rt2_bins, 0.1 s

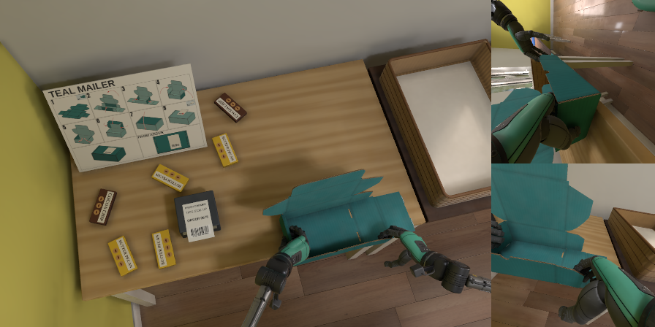R 467 24 852, -1 47 -88, 100 2 0, 62, tips 16 8 125, 21 86 126, 4 85 125, -13 86 122, -27 88 110. L 516 305 844, 69 17 -71, -11 99 13, 3, tips 15 -39 123, 21 -57 125, 3 -56 124, -12 -53 120, -27 -55 109. Base. Camera 252 442 2121, 37 -2 -93, -5 -100 0

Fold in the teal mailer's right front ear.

0 139 126 128 129 128 131 91 128 128 128 128 128 128 128 128 128 128 128 128 128 128 128 127 128 127 128 128 128 255 128 128 128 128 128 128 128 128 128 128 128 128 128 128 128 128 128 128
